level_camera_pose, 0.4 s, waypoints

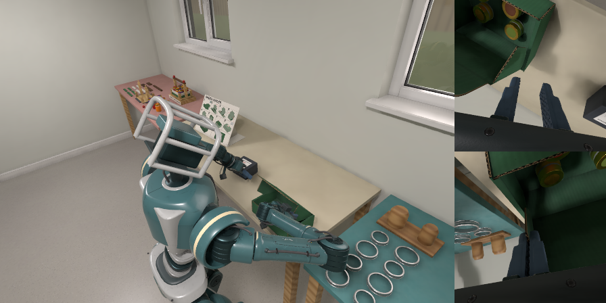R 222 882 794, 66 62 43, -51 -6 86, 2. L 34 826 1017, 61 79 8, -55 35 75, 28. Base. Camera 1829, -5 55 83, 100 8 0
R556720448566562543449494586002 L509706504561579508445535575028 B500500500

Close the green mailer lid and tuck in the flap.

R555721449565563543449494586000 L509702506559573465442568545031
